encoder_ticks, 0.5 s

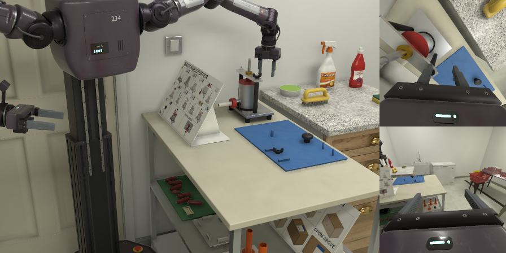R joints -14 118 -62 124 63 41 -112, 340 -281 336, 54 83 -14, 84 -53 12, 110. L joints 20 105 -78 47 -50 47 -9, 102 816 236, 0 0 -100, 87 48 0, 50. Torso joints 908. Base. Camera 1532 -674 821, -74 54 -39, 59 81 0
1887,3393,1338,3461,2766,2511,769,110,2275,3246,1157,2587,1479,2586,1949,50,908,0,0,2048

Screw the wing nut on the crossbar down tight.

1886,3391,1336,3459,2767,2513,767,110,2395,3320,1134,2767,1452,2470,1994,50,909,0,0,2048
